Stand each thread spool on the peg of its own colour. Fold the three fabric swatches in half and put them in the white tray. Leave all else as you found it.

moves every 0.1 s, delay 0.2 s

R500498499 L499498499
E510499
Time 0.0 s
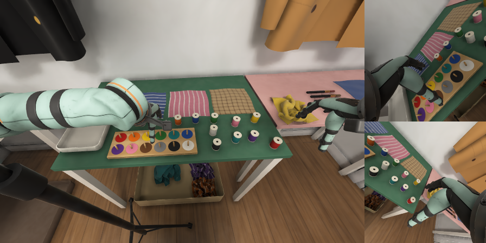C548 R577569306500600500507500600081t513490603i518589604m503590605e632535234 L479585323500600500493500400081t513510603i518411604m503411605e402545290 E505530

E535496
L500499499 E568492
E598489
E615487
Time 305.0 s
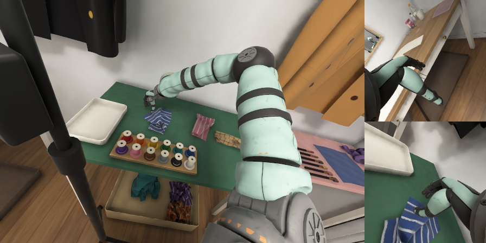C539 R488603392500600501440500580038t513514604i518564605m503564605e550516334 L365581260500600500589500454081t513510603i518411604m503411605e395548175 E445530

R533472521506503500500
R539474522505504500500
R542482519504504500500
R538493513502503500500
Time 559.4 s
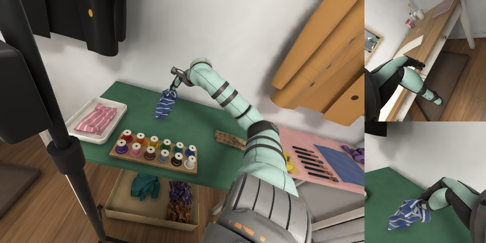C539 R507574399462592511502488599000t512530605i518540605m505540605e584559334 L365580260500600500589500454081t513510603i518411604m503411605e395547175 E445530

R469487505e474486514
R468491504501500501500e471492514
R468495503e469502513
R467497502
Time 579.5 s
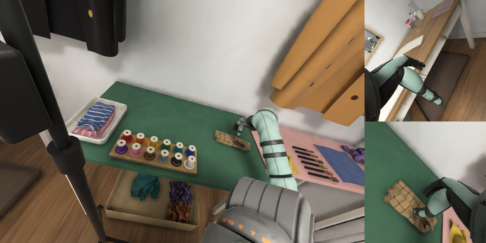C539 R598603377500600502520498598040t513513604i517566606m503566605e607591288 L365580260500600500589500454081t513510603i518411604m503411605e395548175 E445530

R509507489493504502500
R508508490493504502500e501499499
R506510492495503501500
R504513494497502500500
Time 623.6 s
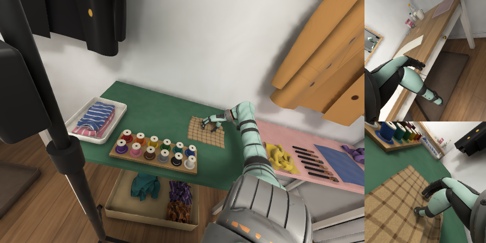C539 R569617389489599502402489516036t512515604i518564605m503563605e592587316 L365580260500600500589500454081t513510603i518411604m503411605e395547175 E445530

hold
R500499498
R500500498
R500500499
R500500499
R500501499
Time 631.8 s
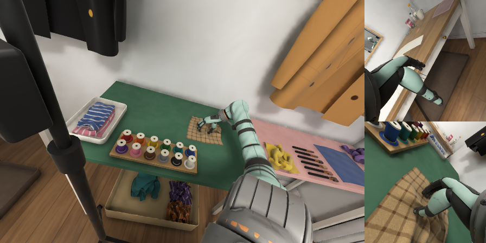C539 R564619386499600500401499512038t513514605i518564606m504564606e593588315 L365580260500600500589500454081t513510603i518411604m503411605e395548175 E445530

Ri500494500m500494500
R500500499500500501500t500504500i500494500m500494500
Rt500502499i500494499m500494499
Ri500494500m500493499
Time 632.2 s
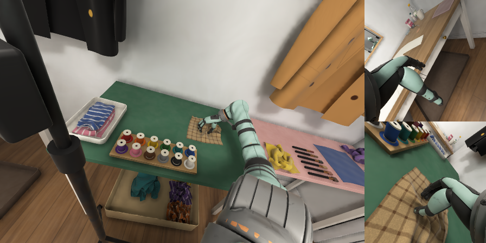C539 R564618386499600500401499512030t513515605i518557606m504558606e593588315 L365580260500600500589500454081t513510603i518411604m503411605e395548175 E445530

Ri500495500m500494499
Ri500496500m500495500
Rt500502500i500494500m500495500
R500501499i500494499m500496500
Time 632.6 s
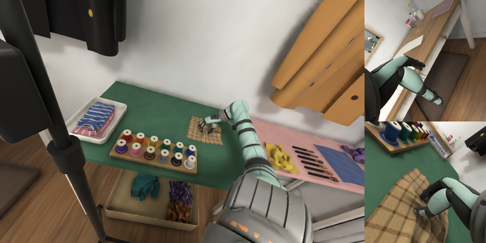C539 R564619386499600500401498512023t513515604i518551606m504550605e593588315 L365580260500600500589500454081t513510603i518411604m503411605e395548175 E445530

Ri500493499m500495500
R501500499i500498499m500495500
Rm500495500
R501501499m500495500
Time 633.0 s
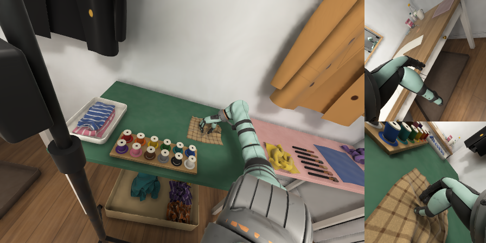C539 R564619386498600500401498512018t513515605i518547606m504545605e593588315 L365580260500600500589500454081t513510603i518411604m503411605e395548175 E445530

Rm500495500
Rt500506499i500498499m500499499
Rt501517497i499491497m500496497
R501500499t502526493i499485494m501493495
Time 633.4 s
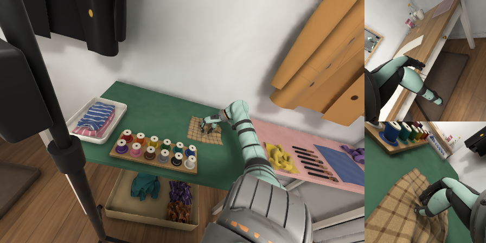C539 R563618386498600501401498512015t513516604i518547605m503542606e593588315 L365580260500600500589500454081t513510603i518411604m503411605e395548175 E445530

R501500499t503529491i499485493m501492496
Ri498489495m500493497
R499500499t502521492
Ri499487494m498491496
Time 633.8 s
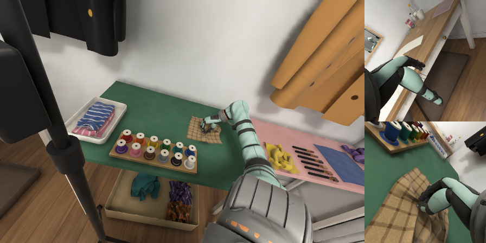C539 R564619386498600500401498512000t513528603i517540603m506539604e593588315 L365580260500600500589500454081t513510603i518411604m503411605e395548175 E445530

Rt502522491i498487494m498491496
Rt502523490i497487494
Rt503524490i498487494m499491496
Rt503525490i498486493
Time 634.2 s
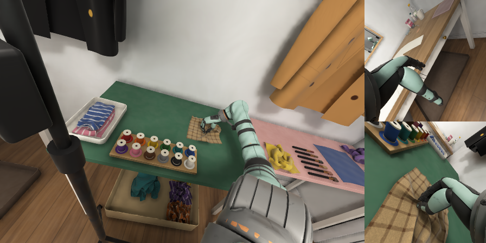C539 R563619386498600500401498512000t513527603i518538603m505537604e593588315 L365580260500600500589500454081t513510603i518411604m503411605e395548175 E445530

R500501500
Rt503526489i498486492
R500501499t503527489
Ri498486492
R500501500
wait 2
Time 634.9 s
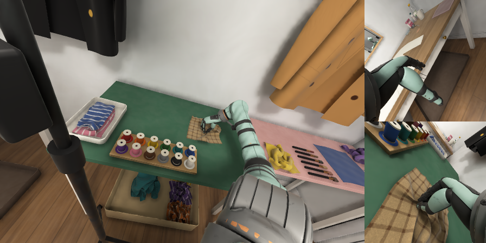C539 R563619386498600500401498512000t513526604i517537604m504536604e593588315 L365580260500600500589500454081t513510603i518411604m503411605e395548175 E445530

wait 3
R499498500500500499500t503526490i498487493m501494496
R498498500500500497500t502517495i499496498m500502499
R498498499500500496500t500503499i500512502m500513501
R499496498499500496500t500495500i500519501m500519501
R499495498499500497500t500492500i501518501m500516500
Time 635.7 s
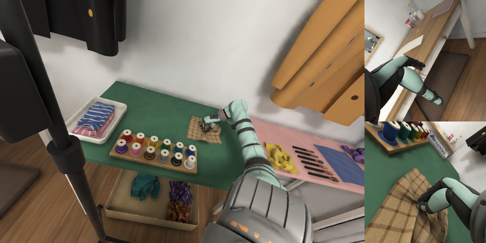C539 R563619386502600500401502512000t513527604i517538604m503538604e593587316 L365580260500600500589500454081t513510603i518411604m503411605e395548175 E445530

R498495499500500497500i501514500m500513500
Rt500496500i500506500m500506500
Ri500502500
hold
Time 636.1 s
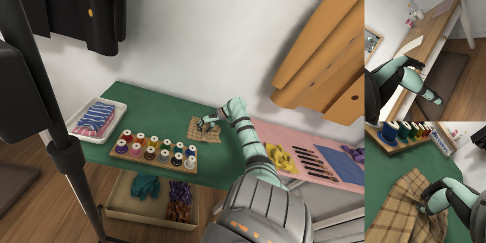C539 R562618386506600499401506512021t513522604i518556605m503555605e593586316 L365580260500600500589500454081t513510603i518411604m503411605e395547175 E445530

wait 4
R500499499
R500500499
R501501499
R501501498
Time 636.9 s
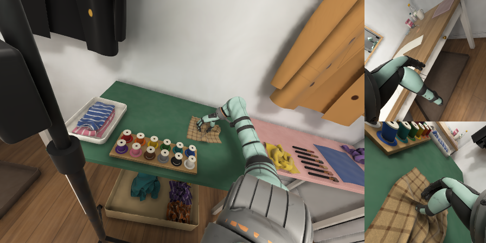C539 R562618386507600499401507512025t513521604i518558605m503558605e593586316 L365580260500600500589500454081t513510603i518411604m503411605e395547175 E445530

R500500498t500503500i500498500m500499500
R501501499t501508499i500494499m500497500
R501502499t501514497i500491498m500495499
Rt501511497
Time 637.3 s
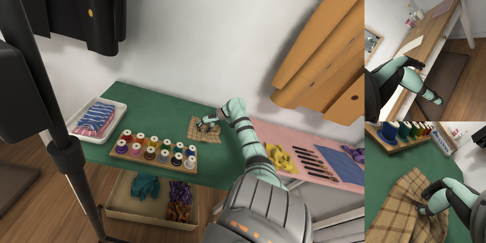C539 R562618386506600499401506512023t513522604i517557605m503557605e593586316 L365580260500600500589500454081t513510603i518411604m503411605e395548175 E445530

Rt500504499i500494499
Rt500498501i500499500
Rt499495502i500502501
Rt499495502i500503501m500499501
